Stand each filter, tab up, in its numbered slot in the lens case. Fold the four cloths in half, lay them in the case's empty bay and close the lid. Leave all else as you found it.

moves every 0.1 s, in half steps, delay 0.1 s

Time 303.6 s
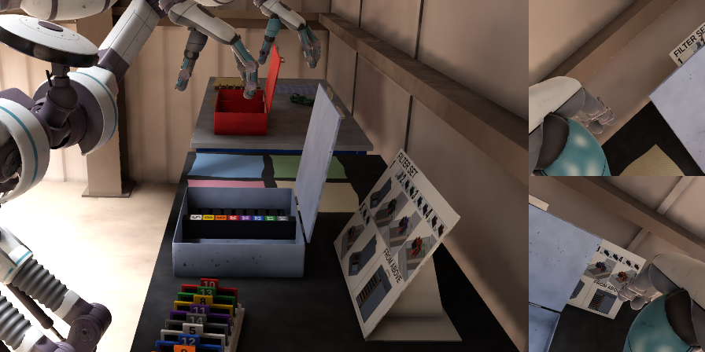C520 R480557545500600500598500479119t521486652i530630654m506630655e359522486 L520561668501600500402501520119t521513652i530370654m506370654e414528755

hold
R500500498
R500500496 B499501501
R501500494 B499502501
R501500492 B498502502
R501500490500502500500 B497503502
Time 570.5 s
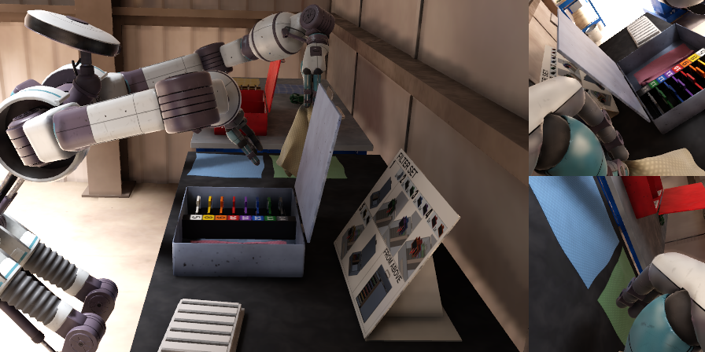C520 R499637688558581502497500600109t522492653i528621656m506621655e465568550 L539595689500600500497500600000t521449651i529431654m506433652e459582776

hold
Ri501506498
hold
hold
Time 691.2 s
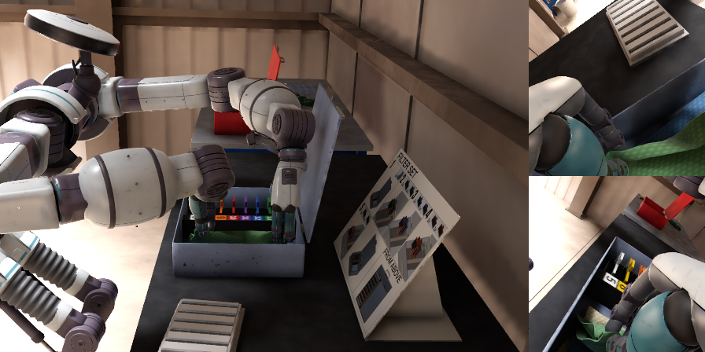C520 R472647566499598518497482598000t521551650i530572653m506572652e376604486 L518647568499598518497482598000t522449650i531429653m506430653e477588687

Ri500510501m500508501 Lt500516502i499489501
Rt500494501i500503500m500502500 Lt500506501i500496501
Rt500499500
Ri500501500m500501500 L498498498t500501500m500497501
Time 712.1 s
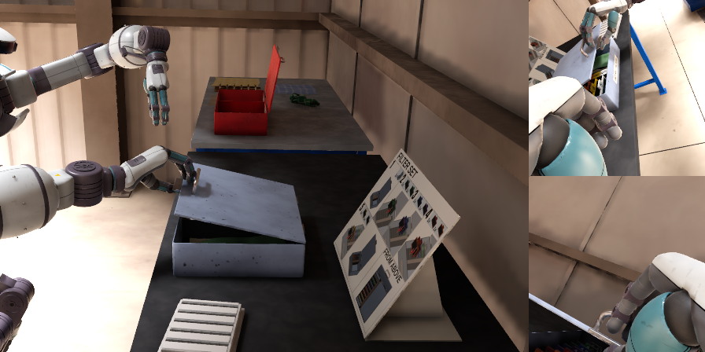C520 R454629596561563548558423526016t521540654i530576654m506576654e322615486 L421615708500600500463500593070t521487653i530397654m506397654e344591815

R498506500
R498510500498500498500
R496512500
R496510502
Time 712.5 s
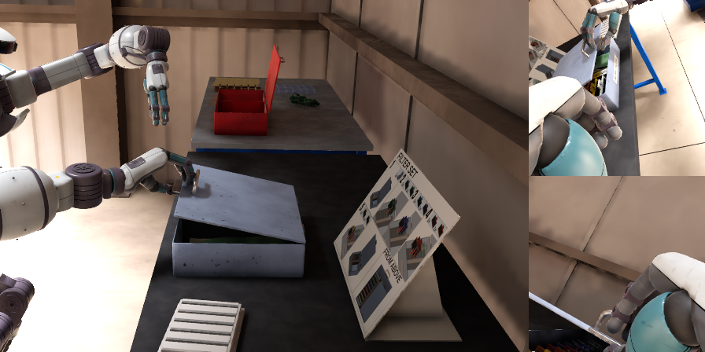C520 R454631596562562548557423527015t521541653i530576654m506576654e321616486 L421615708500600500463500593070t521487653i530397654m506397654e344591815

R494510501498500498500
R494510501498498498500
R494510499498498498500t501503499
R496510500
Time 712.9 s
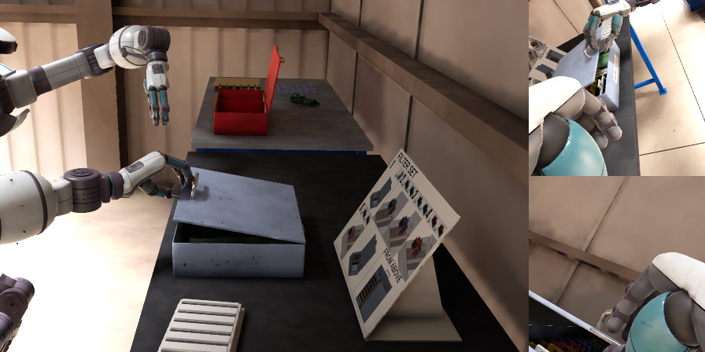C520 R453633596562562548556422528015t521541653i530576654m506576654e321617486 L421615708500600500463500593070t521487653i530397654m506397654e344591815

R496510500498500498500
R496510500
R496510500500500498500
R496510500500500496500
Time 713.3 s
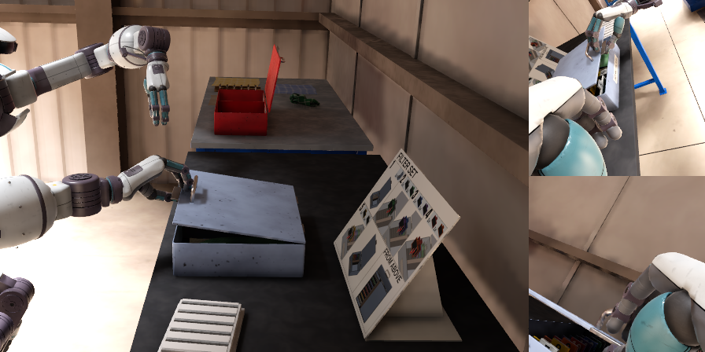C520 R453636596563561547555421528015t522541653i530576654m506576654e320619486 L421615708500600500463500593070t521487653i530397654m506397654e344591815

R496510500500498496500t500502500
R496510500500498496500
R496510500500500496500
R496512502500500496500
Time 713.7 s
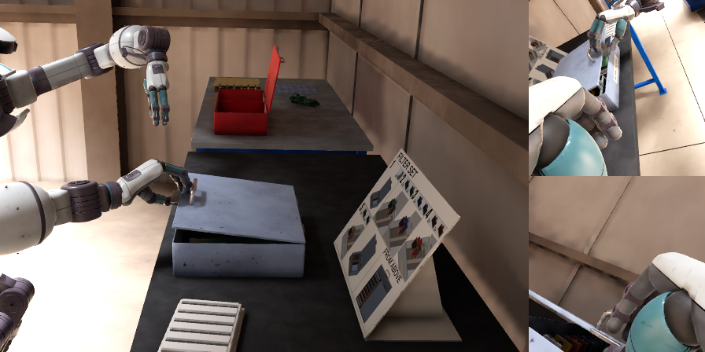C520 R452638596565559548552420529016t521540654i530576654m506576654e319623486 L421615708500600500463500593070t521487653i530397654m506397654e344591815

R498510502500500496500
R498510500500500496500
R498510500501498494500t501504499
R498512500
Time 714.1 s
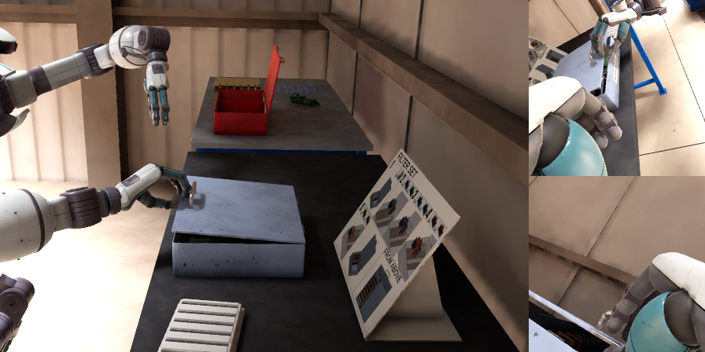C520 R452640596567557548549418529016t521539654i530576654m506576654e318629487 L421615708500600500463500593070t521487653i530397654m506397654e344591815

R498512500498500496500
R498510500498500496500
R498510502500500496500
R498510500500500496500t500504499
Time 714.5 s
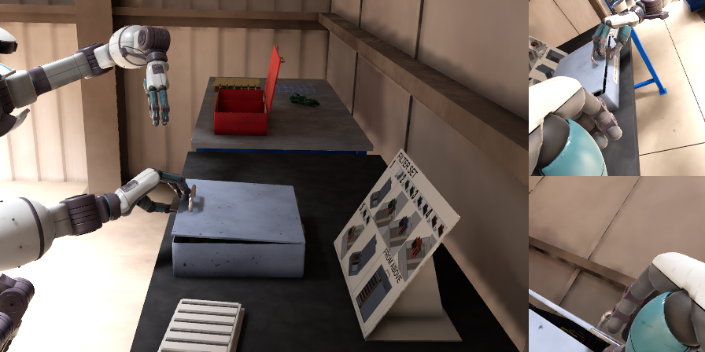C520 R452643596568555548547417529015t522540653i530576654m506576654e317633488 L421615708500600500463500593070t521487653i530397654m506397654e344591815

R498510500501500494500
R498510500
R498510500500500496500
R500506500
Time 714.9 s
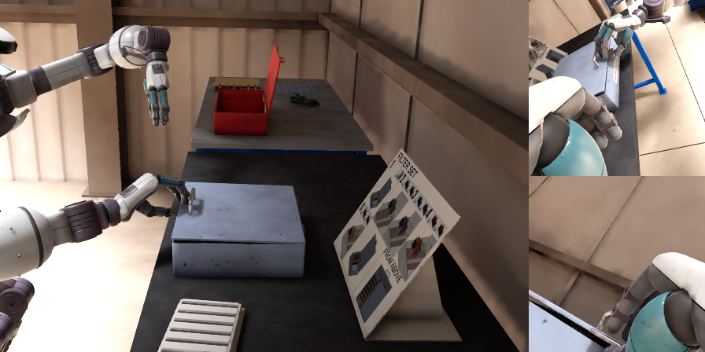C520 R451645596570552549544415529015t521540653i530576654m506576654e314642490 L421615708500600500463500593070t521487653i530397654m506397654e344591815

R500510500500500498500
R500506500500500496500
R498506500
R500504500500500498500
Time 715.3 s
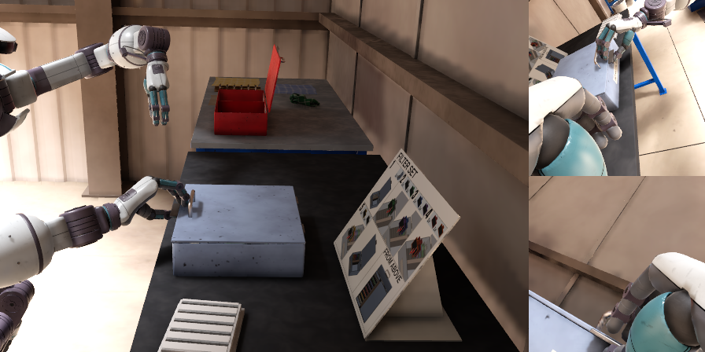C520 R451647596571551549542414529015t521540653i530576654m506576654e313648492 L421615708500600500463500593070t521487653i530397654m506397654e344591815

R500506500
R500506500498500498500t500503499
R500506500
R502508500500500498500t500500499
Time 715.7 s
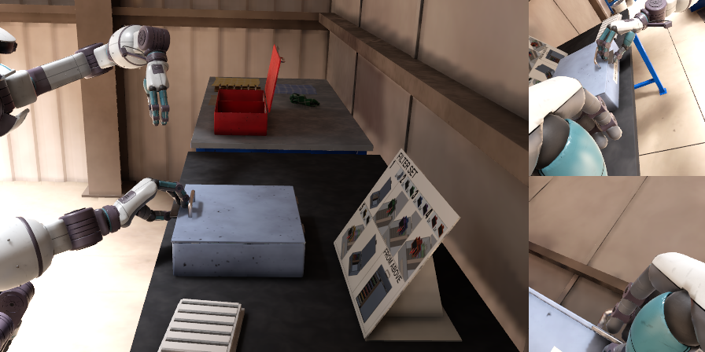C520 R451648596572550548541414529012t522543652i530576654m506576654e312651493 L420615708500600500463500593070t521487653i530397654m506397654e344591815

R502508500500500498500
R502508500500500498500t499499500
hold
Rt500501500i500497499m500498499
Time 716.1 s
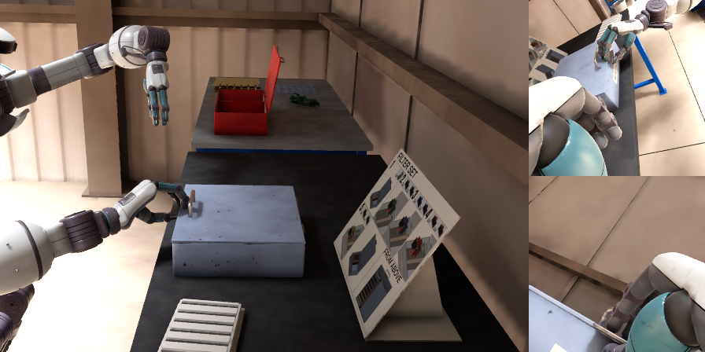C520 R451649596572549549540413529014t522542652i530577654m506577654e311654494 L420615708500600500463500593070t521487653i530397654m506397654e344591815

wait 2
R498502500t500501500i500498500m500499500
R496502498t499498501i500501500m500501500
R492500497t499493501i500504500m500504500
R492500497t499495501i500502500m500502500
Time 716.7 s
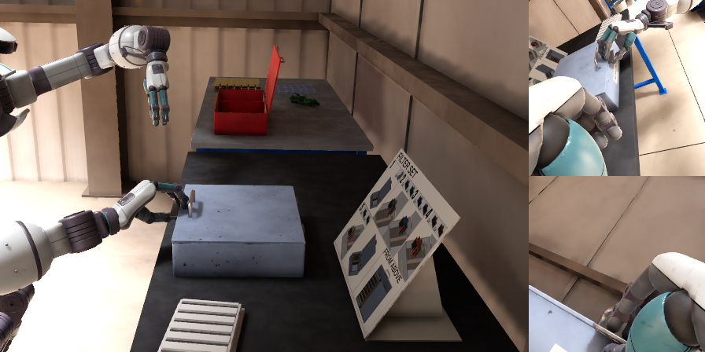C520 R450649596572549549540413529017t522540653i530578654m506578654e310654494 L421615708500600500463500593070t521487653i530397654m506397654e344591815

R490498497t500494500i500504500m500504500
R491498495t500492500i500506500m500506500
R487498492t500490500i500509500m500509500
R483498490t500491500i500509500m500509500
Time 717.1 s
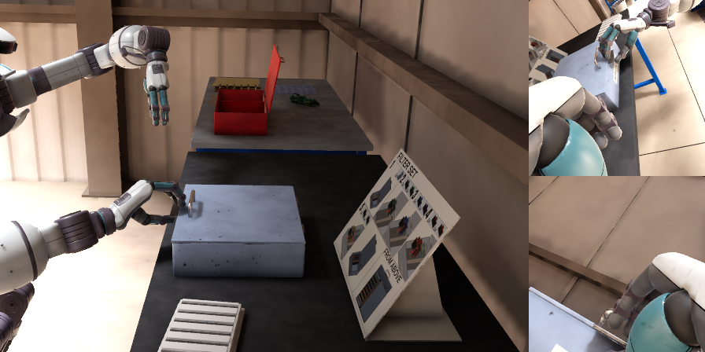C520 R448648594572549549540413529034t521531653i530585654m506585654e308654494 L421615708500600500463500593070t521487653i530397654m506397654e344591815

R477498487
R478496485t501500500i500499500m500500501
R480496485t500498500i500501500m500501500
R480494483t500495500i500505500m500505500
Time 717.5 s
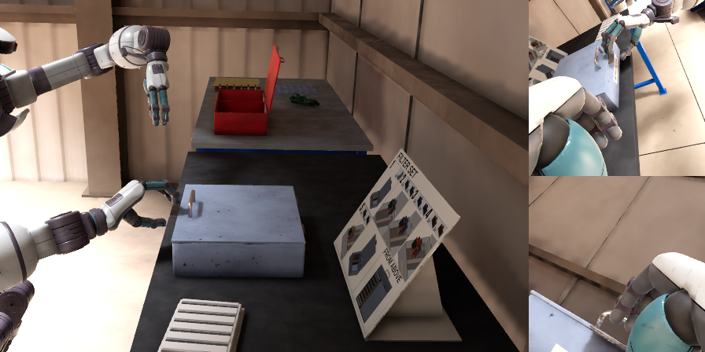C520 R444648592572549549540413529042t521527653i530589655m506590655e302655493 L421615708500600499463500593070t521487653i530397654m506397654e344591815

R476492479t500491500i500509500m500509500
R473488475t500489500i500511500m500510500
R467484470t500489500i500511500m500511500
R466480466t500501500i500499500m500499500
